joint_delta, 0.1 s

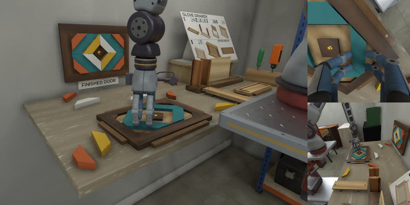R joints -28 40 132 4 8 -112, 586 190 34, 0 1 -100, -72 69 1, 32, tips 18 -24 145, 18 24 145, -18 22 145, -18 -24 145. Torso joints 492. Camera 158 526 287, 71 -62 -34, -64 -76 4

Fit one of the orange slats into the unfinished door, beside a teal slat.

R489471503512523519507t500496502i500504502m500506502r500496501
